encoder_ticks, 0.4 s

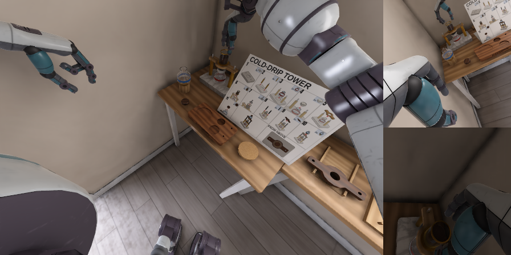R joints 112 11 -67 65 59 -71 24, 952 104 237, -1 0 -100, 90 44 -1, 69, tips 21 13 153, 30 103 155, 6 103 155. L joints -6 62 69 136 92 -88 3, 420 479 293, 0 0 -100, -94 35 0, 22, tips 21 -29 154, 22 -87 155, 9 -55 93. Torso joints 378. Base. Camera 220 25 555, 52 19 -83, 35 -94 0
3325,2175,1284,2784,2714,1239,2318,69,21,13,153,30,103,155,6,103,155,1984,2754,2836,3593,3096,1041,2077,22,21,-29,154,22,-87,155,9,-55,93,378,0,0,2048

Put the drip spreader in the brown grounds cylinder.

3319,2261,1308,2838,2793,1251,2183,69,22,13,153,30,102,155,6,102,155,1984,2753,2836,3594,3095,1041,2078,21,22,-29,154,23,-86,155,9,-55,93,379,0,0,2048
